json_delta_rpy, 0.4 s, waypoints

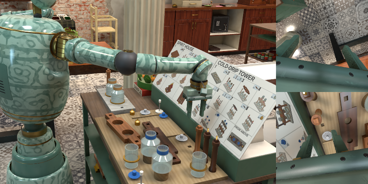R 329 -731 954, 1 1 -100, -85 53 0, 46. L 375 398 1032, 0 0 -100, -43 90 0, 110. Base. Camera -720 -1333 1520, 70 61 -37, 67 -74 2

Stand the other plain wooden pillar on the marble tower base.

{"right": {"position": {"x": -8.1, "y": -31.1, "z": -11.6}, "rotation": {"roll": -0.5, "pitch": 0.1, "yaw": 3.7}}, "left": {"position": {"x": 0.1, "y": 0.2, "z": -0.1}}}
